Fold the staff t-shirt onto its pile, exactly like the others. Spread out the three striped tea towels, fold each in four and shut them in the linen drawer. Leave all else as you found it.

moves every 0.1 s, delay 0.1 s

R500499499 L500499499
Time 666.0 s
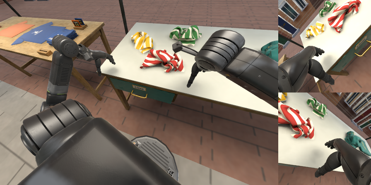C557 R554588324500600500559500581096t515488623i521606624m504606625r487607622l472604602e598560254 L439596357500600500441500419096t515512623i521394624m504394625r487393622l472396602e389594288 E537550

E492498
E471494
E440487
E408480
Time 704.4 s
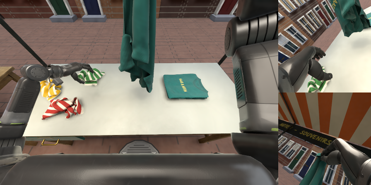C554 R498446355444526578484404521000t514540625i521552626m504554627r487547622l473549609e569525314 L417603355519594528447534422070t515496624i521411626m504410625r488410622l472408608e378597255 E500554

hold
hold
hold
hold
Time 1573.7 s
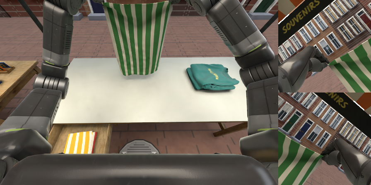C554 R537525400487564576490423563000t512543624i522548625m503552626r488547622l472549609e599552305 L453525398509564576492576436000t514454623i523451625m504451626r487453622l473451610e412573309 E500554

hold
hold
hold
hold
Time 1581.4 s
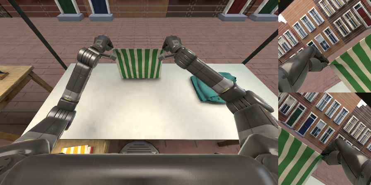C554 R538579392490571570490429570000t512543624i522548625m503552626r488547622l472549609e605583292 L454579391509571570490571430000t514453623i523449626m504452626r487453622l473451610e409605287 E500554

R500522477498500499500 L499522478498500500500
R499523477498500500500 L500523478498500500500
R500523478498500500500 L500523478498500501500
R500523479498500499500 L500523478
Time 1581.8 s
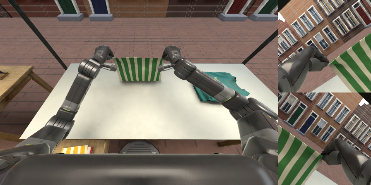C554 R538589382490572568490431572000t512543624i522548625m503552626r488547622l472549609e609587286 L454589382510573568491569428000t514452623i523449626m504452626r487453622l473451610e407611278 E500554

R500523478498500499500 L500523478498500500500
R499524478498500500500 L500524478498500500500
R499524478498500500500 L499523479498500500500e494507476
R500523479498500500500 L499523479498500500500
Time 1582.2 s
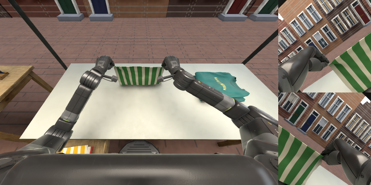C554 R538599374491574566490433573000t512543624i522548625m503552626r488547622l472549609e611592280 L454599374509574566490567426000t514452623i523449626m504452626r487453622l473451610e405617268 E500554

R500523479498500500500e506505486 L500523479498500501500
R500524479498500499500 L500525479498500501500
R500524480498500499500 L500525480498500500500
R500525480498500500500 L499525480498500500500
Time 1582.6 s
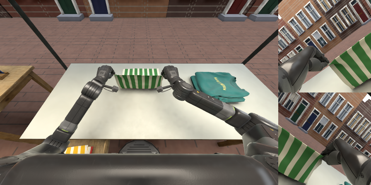C554 R539611364491576564489435576000t512543624i522548625m503552626r488547622l472549609e613596272 L454611364509576564490565424000t514452623i523449626m504452626r487453622l473451610e404621254 E500554

R500525480498500500500 L500524480498500500500
R500525480498500499500 L500525480
R500526481498500499500 L500526481498500501500
R500526482498500500500 L500526482498500501500
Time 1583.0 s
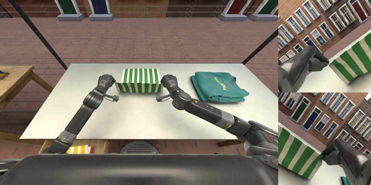C554 R539621356491578562489437577000t512543624i522548625m503552626r488547622l472549609e614599265 L454621356509578562490563423000t514452623i523449626m504452626r487453622l473451610e405623243 E500554

R500526483498500500500e501505487 L500526483498500500500
R500526482e501504488 L499527482498500500500
R499526482498500499500 L499527483498500500500
R499526483 L500526484498500501500
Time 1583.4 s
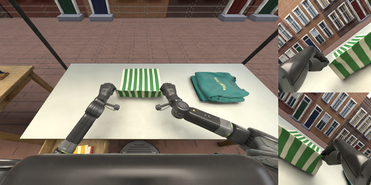C554 R539631349491579560489439578000t512543624i522548625m503552626r488547622l472549609e614601261 L454631349508579560489561421000t514452623i523449626m504452626r487453622l473451610e406624236 E500554

R500521487498500500500 L500521487
R500515491 L500515490499500500500
R500508496 L499508495
L499503499499500500500
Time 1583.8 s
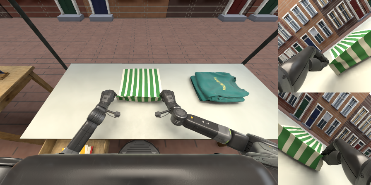C554 R539640344492581559489441580000t512543624i522548625m503552626r488547622l472549609e614604257 L454640344508580559489559420000t514452623i523449626m504452626r487453622l473451610e409625228 E500554

hold
hold
hold
hold
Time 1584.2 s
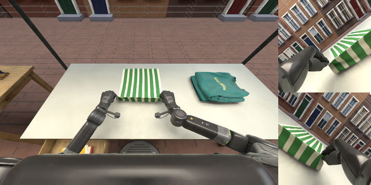C554 R538641343492581558489441580000t512543624i522548625m503552626r488547622l472549609e613604257 L454641343508581558489559420000t514452623i523449626m504452626r487453622l473451610e409625227 E500554

hold
R500500502 L500500502
hold
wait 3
B497500500
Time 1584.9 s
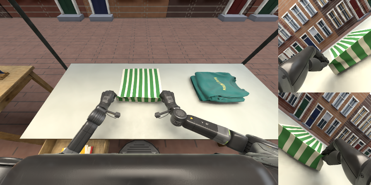C554 R539641344492581558489441580000t512543624i522548625m503552626r488547622l472549609e613604257 L454641343508581558489559420000t514452623i523449626m504452626r487453622l473451610e409625228 E500554

B488500500
R499499499 B475500500
B462500499
B453499499
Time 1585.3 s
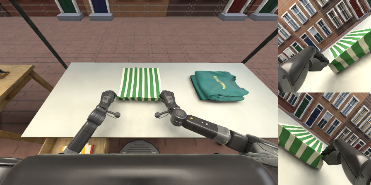C554 R538642343492581558489442580000t512543624i522548625m503552626r488547622l472549609e613604254 L454642342508581558489558419000t514452623i523449626m504452626r487453622l473451610e409625225 E500554

B447499499
B446499500
B449500500
B456500499
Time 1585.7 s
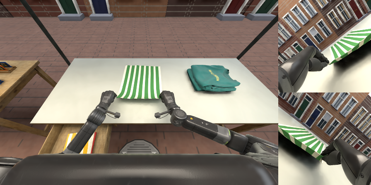C554 R538641344492581559489441580000t512543624i522548625m503552626r488547622l472549609e613604257 L454641344508581558489559420000t514452623i523449626m504452626r487453622l473451610e409625228 E500554

B464500499
B476500500
B489500500
hold
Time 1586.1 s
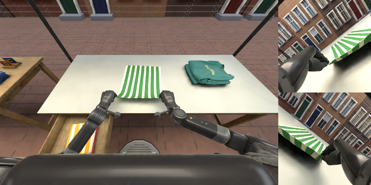C554 R538641345492581559489441580000t512543624i522548625m503552626r488547622l472549609e613604259 L454641345508581559489559420000t514452623i523449626m504452626r487453622l473451610e409625230 E500554

hold
R500500501
hold
hold
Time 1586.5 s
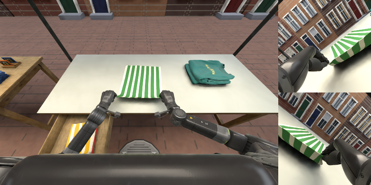C554 R538642344492581558489441580000t512543624i522548625m503552626r488547622l472549609e613604256 L454642343508581558489559420000t514452623i523449626m504452626r487453622l473451610e409625227 E500554

hold
hold
hold
R500503499 L499503499
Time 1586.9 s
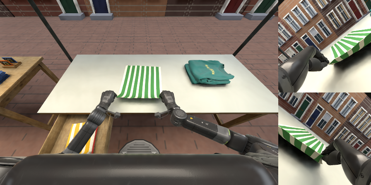C554 R538641344492581558489441580000t512543624i522548625m503552626r488547622l472549609e613604257 L454641343508581558489559420000t514452623i523449626m504452626r487453622l473451610e409625228 E500554

R501506496 L499506495
R501509492 L499509492
R501510491 L499510491
R501512491 L498512491
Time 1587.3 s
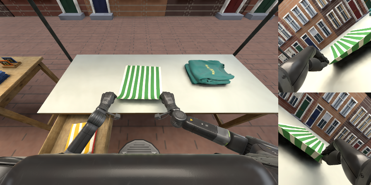C554 R539644341492581558489441580000t512543624i522548625m503552626r488547622l472549609e613605254 L454644341508581558489559420000t514452623i523449626m504452626r487453622l473451610e410625224 E500554

R501512492 L499512491
R501512491 L499513491
R500512491 L499513491
R500513491 L499513492t503487494i496513495m501506497
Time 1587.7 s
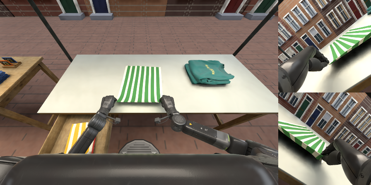C554 R539649337492581558489441580000t512543624i522548625m503552626r488547622l472549609e613607251 L454649337508581558489559420000t514452623i523449626m504452626r487453622l473451610e413625218 E500554

R500512492 L499512492t503484492i496515494m501507496
R500510494 L499510494t504481491i497517493m501508496
R500507496 L499507496t505478489i498518492m500509495
R501504499 L499504498t506475487i499520491m500510494
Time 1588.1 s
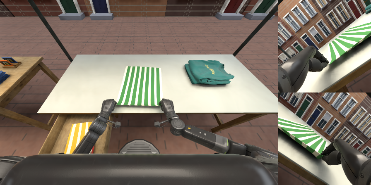C554 R539654334491581558489441580000t512543624i522548625m503552626r488547622l472549609e612608249 L454654334508581558489559420000t513453623i520448626m505451626r487453622l473451610e415625215 E500554

Lt507473486i500521490
hold
L499500502t506474486
hold
Rt506525488i497486493m502491495r500502500l500501500 Lt505479489i498518492m503506496r500498500l499498500
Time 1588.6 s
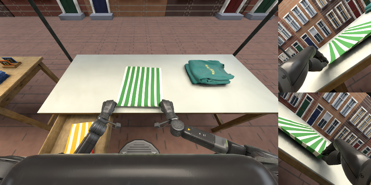C554 R539655334491581558489441580000t512543624i522548625m503552626r488547622l472549609e612608248 L454655333508581558489559420000t513452623i521448626m502453626r487453622l473451610e416625214 E500554

Rt504508496i499502500m501502498r500507500l499508501 Lt504497497i500503498m501496499r500489501l498490501
Rt503487501i500517502m500513500r499517501l499518501 Lt502515501i501487500m501482500r499478502l498482501
Rt502479501i500516500m500516499r500518500l500520500 Lt502522502i499485499m499482500r500480500l500483500
R500500501500499500500t502477501i498518498m500515499l501512499 Lt502527503i498482500m500487501
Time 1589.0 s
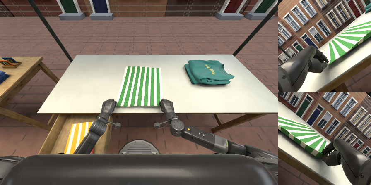C554 R539655334492581558489441580013t515534624i522561626m504563626r487561622l471565610e612608249 L453655333508581558489559420009t515463623i522439626m503438625r487434623l471435610e416625214 E500554

Rt500488500i499510499m500508499r501508499l501507499 Lt500516501m501492500l501494499
Rt500497500r500506500 Lt500506500i500496500l501495499
Ri500500501r500504500
Ri500499500 Lt500499500
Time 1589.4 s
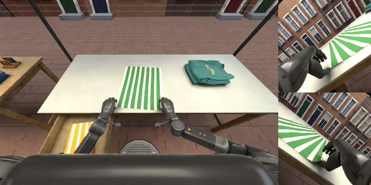C554 R539655334491581558488441580033t515523624i521571625m504571625r488570622l472572609e612608248 L453655333508581558489559420033t515478624i521429626m504431626r487430622l472428609e416625214 E500554

Rm500499500 Lm500499500
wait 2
R501499496 L498500497
R503499490 L496499492
R505498486e507493494 L494499489
R505498486e508493495 L494498488
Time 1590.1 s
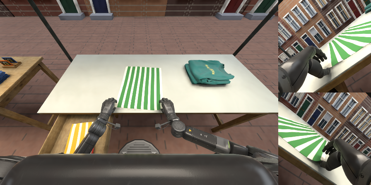C554 R540655331491581558488441580032t515523624i521570625m504570625r488571622l472572609e614606246 L452655331508581558489559420032t515477624i521430625m504429626r487430622l473427609e415623211 E500554

R504498488499501499500 L495497490499499500500
R503496491497501499500 L496496493498499500500
R503492496496501500500 L497492496497499500500
R502488498496501500500 L497489497495499501500
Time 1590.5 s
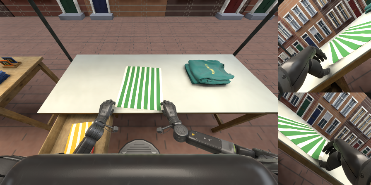C554 R542653326492582557489443581032t515523624i521570625m504570625r488571622l472572609e616604246 L450653327507582557490557419032t515477624i521430625m504429626r487430622l473427609e413621209 E500554

R501483498495501499500 L498484498495498501500
R502481498495502499500 L499481499495498500500
R501482500496502499500 L500482499496499500500
R500487501497501500500 L499487500497499501500e488496509
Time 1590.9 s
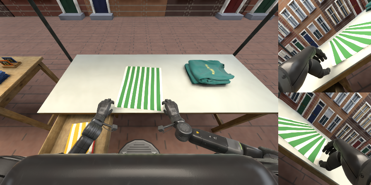C554 R543647325494585552490448585032t515523624i521570625m504570625r488571622l472572609e618601246 L450647326506585552491552415032t515477624i521430625m504429626r487430622l473427609e409620210 E500554

R500492501 L499493501e492497506
L500497501499500500500e498499502
hold
hold
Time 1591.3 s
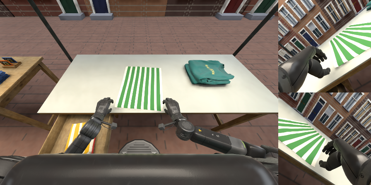C554 R543644325494587550491450586032t515523624i521570625m504570625r488571622l472572609e619600247 L450644325505587550491550414032t515477624i521430625m504429626r487430622l473427609e406620213 E500554

hold
R500494509498501499500t500494500i500506500m500506500r500506500l500507500 L501494510498500500500t500506500i500494500m500494500r500494500l500494500
R500488518495502499500 L504488519496500500500
R500483527493503500500 L506483529493499500500
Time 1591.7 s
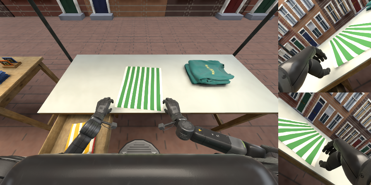C554 R543642327495587548491451587038t515520624i521573625m504573625r488574622l472576609e618600251 L450642328505588548491548413038t515479624i521427625m504426626r487426622l473424609e404621219 E500554

R501481532491504500500 L507482533491499501500
R502482534491505499500e492497533 L508482535491499501500
R501485534491505499500e491497534 L509485535491500501500
R501491533491504500500 L508490536491500501500
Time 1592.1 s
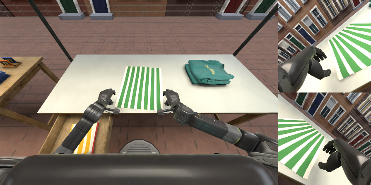C554 R544636337498592539496461592044t515517624i521576625m504576625r488577622l472579609e616600259 L453637338503592539492539408044t515483624i521424625m504423626r487424622l473421609e405624236 E500554

R501495533492503500500 L507495536492500501500
R501497533492503500500 L507497536492500500500
R501499533493503500500 L507499536493500500500
R501500533493503500500 L507500537493500501500
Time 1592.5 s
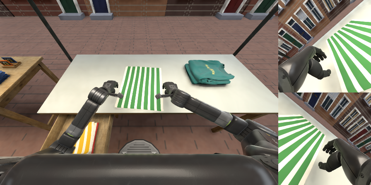C554 R544634352500597526501474597044t515517624i521576625m504576625r488577622l472579609e610599273 L456634355502597525492526404044t515483624i521424625m504423626r487424622l473421609e412623261 E500554

R501502534493502500500 L507502537493500501500
R501504534493502500500 L506504537493500500500
R501506533493503500500e483495524 L506506537493499500500
R501508533493503501500 L506508537494499501500
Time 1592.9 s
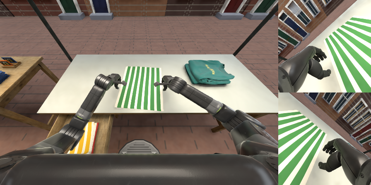C554 R545636366501599515504485599044t515517624i521576625m504576625r488577622l472579609e602598283 L459636370501599515492515401044t515483624i521424625m504423626r487424622l473421609e420618277 E500554

R501510532494502501500 L506510535494500501500
R500511526495502500500 L504511529495500500500
R500508518497501500500 L503508521497500500500
R499504509498501500500 L501504510499500500500
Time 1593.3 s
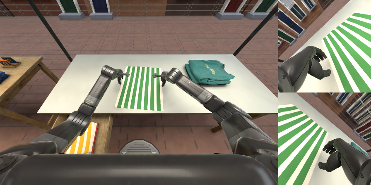C554 R545641378500600506508494600044t515517624i521576625m504576625r488577622l472579609e595597290 L461641383501600505492505400044t515483624i521424625m504423626r487424622l473421609e426612288 E500554

L500500502
hold
hold
hold
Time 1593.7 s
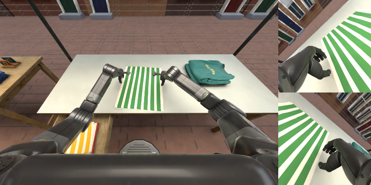C554 R545641379500600504508496600044t515517624i521576625m504576625r488577622l472579609e594597291 L462641385501600505492505400044t515483624i521424625m504423626r487424622l473421609e427612289 E500554

hold
R500499499
R500498498 L499499498
hold
hold
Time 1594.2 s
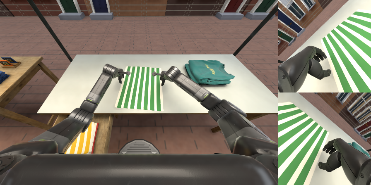C554 R545641379500600505508495600044t515517624i521576625m504576625r488577622l472579609e594597291 L462642385501600505492505400044t515483624i521424625m504423626r487424622l473421609e427612288 E500554

hold
R500502502t500498500i500502500m500502500r500501500l500501500 L500501503499500500500t500502500i500499500m500499500r500498500l500498500
R500505505 L500504506
R501508508499500500500t500499500r500501500 L501507509499501500500
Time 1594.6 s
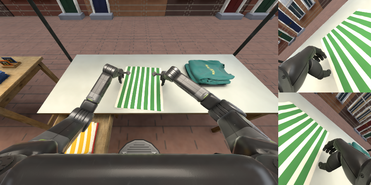C554 R545643380500600504508496600047t515516624i521577625m504577625r487578622l472580609e593597292 L462642386501600504492504400046t515484624i521423625m504423626r487422622l473420609e428611290 E500554

R501509509498500500500 L501510510498501500500
R501510508498501500500 L501510509
R501511506 L501511508499500500500
R501511505499501500500 L501512506499501500500
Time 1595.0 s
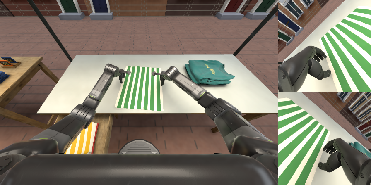C554 R546647384500600502509498600047t515516624i521578625m504578625r487578622l472580609e590597293 L462647390500600502491502400047t515484624i521423625m504423626r487422622l473419609e430609292 E500554

R500512504498500500500 L500511505499501500500
R500512503 L499512502499500501500
R500512501 L500512501
R499513500500501500500 L500513501500500500500
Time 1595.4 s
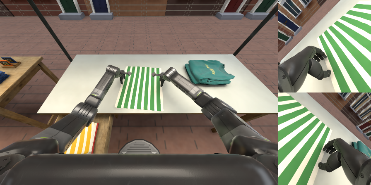C554 R546653385500600500509500600047t515516624i521578625m504578625r487578622l472580609e587598294 L462653392500600500490500400047t515484624i521423625m504423626r487422622l473419609e432608294 E500554

R499513500 L500513500
R500511500 L500511500
R500508500 L499508499
L499504499
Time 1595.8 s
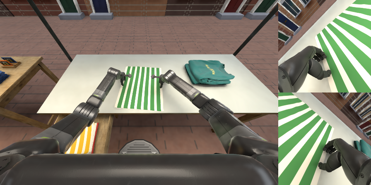C554 R546658386500600500510500599047t515516624i521578625m504578625r487578622l472580609e585600294 L462658392500600500490500400047t515484624i521423625m504423626r487422622l473419609e434608294 E500554

hold
Rm500500501
R500501499t501500500 Lm500499500
hold
Rt500505500i500495500m500495500r500495500l501495500 Lt500495500i500505500m500505500r500506500l500505500
Rt500505500
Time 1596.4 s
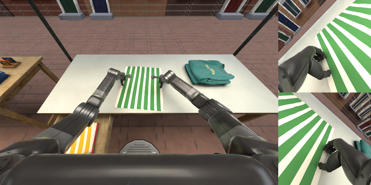C554 R546658386500600500510500599047t515516624i521578625m504577625r487578622l472580609e585600294 L462658393500600500490500400047t515484624i521423625m504422625r487422622l473420609e434608294 E500554

Ri500495500m500495500r500495500l500495500 Li500505500m500505500r500506500l500505500
Rt500504500i500495500m500495500r500495500l500495500 Lt500496500i500505500m500505500r500506499l500505500
Rt500504500r500495500 Lt500496500i500505500m500505500r500506500l500505500
Rt500504500i500495500m500496500r500495500l500495500 Lt500496500i500505500m500505500r500506500l500505500
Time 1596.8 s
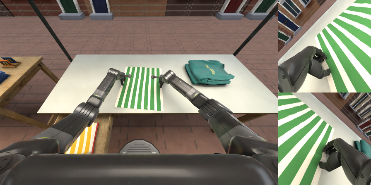C554 R546658386500600500510500599035t515520624i521570625m504570625r488570622l473572609e585600295 L462658393500600500490500400034t515479624i521430625m504430625r487432622l473428609e434608294 E500554

Rt500505500i500495500m500496500r500495500l500495500 Lt500496500i500505500m500505500r500505500l500505500
Rm500496500r500495500l500495500 Lt500495500i500505500m500505500r500506500l500505500
Rt501505500i500495500m500496500r500495500l500495500 Lt500495500i500505500m500505500r500506500l500505500
Rt501505500i500495500m500496500r500495500l500495500 Lt500495500i500505500m500505500r500506500l500505500
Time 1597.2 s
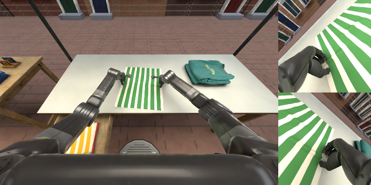C554 R546658386500600500510500599027t515523624i521565625m504565625r488564622l472566609e585600295 L462658393500600500490500400024t515475625i521436626m504436625r487439622l473434609e434608294 E500554

Rt500506500i500495500m500496500r500495500l500495500 Lt500495500i500506500m500505500r500506500l500505500
Rt500506500i500495500m500496500r500495500l500495500 Lt500494500i500506500m500505500r500506500l500505500
Rt500506500i500495500m500496500r500494500l500495500 Lt500494500i500506500m500505500r500506500l500505500
Rt500506500i500495500m500496500r500494500l500494500 L500501499t500494500i500506500m500505500r501506500l500505500
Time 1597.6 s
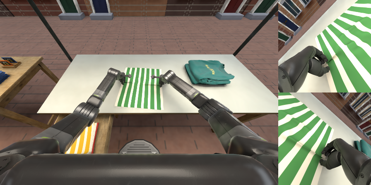C554 R546658386500600500510500599016t515529625i521559626m504560625r487557622l472559609e585600295 L462658393500600500490500400012t515469625i521443626m504443625r487446622l473440609e434608294 E500554

Rt500506500i500494500m500496500r500494500l500494500 Lt500494500i500506500m500505500r501506500l500505500
Rt500506500i500494500m500496501r500494500l500494500 Lt500493500i500507500m500505500r500505499l500505500
Rt500507499i500494499m500495500r500494500l500494500 Lt500492499i500507498m500505499l500505500
Rt500507500i500493499m500495500 Lt500491499i499507498m500506500l500505500
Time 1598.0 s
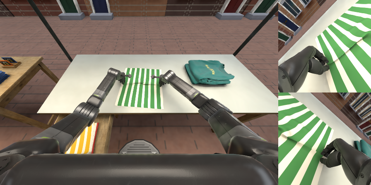C554 R546658386500600500510500599005t515534625i521553626m504555626r487550622l472552610e585600295 L462658393500600500490500400003t515466626i522449626m504448626r487453621l473447609e434608295 E500554

Rt500507500i500494499m500494500l501497500 Lt500494499i499504499m500501500l500505500
Rt501502500i500495499m500494500 Lt501481494i499509497m500504498l500503500
Rt501506498i500497499m500499499 Lt503469488i498515493m500507496
Rt502518494i499491496m501496497 Lt505462483i497520491m501509495
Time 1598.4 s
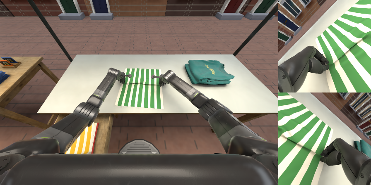C554 R546658386500600500510500599000t514536626i521550626m504550626r487547622l473549610e585600295 L463658393500600500490500400000t515464626i522450625m504450626r487453621l473451609e434608295 E500554

Rt503530488i498486494m501494496 Lt504465483
Rt505538483i497482492m501491496
Rt505537483
hold
hold
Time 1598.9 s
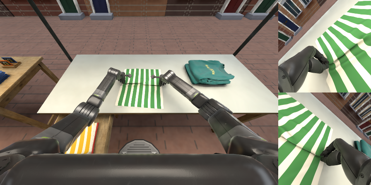C554 R546658386500600500510500599000t514538625i522549625m504551626r487547622l473549610e585600295 L463657393500600501490501400000t515462625i522450626m505451625r487453621l473451609e434608295 E500554

Rm500490495
hold
hold
R501497499t506535483 L499499497
